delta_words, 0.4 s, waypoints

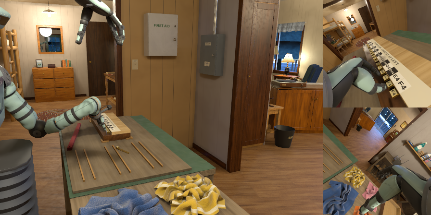R -154 -15 661, 0 100 0, 91 0 41, 81, tips 13 -10 103, 18 89 104, 3 90 105. L -315 442 1374, 35 92 16, 43 0 -90, 14, tips 12 -21 104, 13 -58 105, 5 -36 62. Base. Camera 506, 0 23 97, 100 -1 0

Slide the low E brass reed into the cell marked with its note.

R right 0 tipaway 0 L right 23 up 36 near 32 tipnear 1 cw 15 tipleft 5 open 1t500500500i499501500m500500500 B500500500
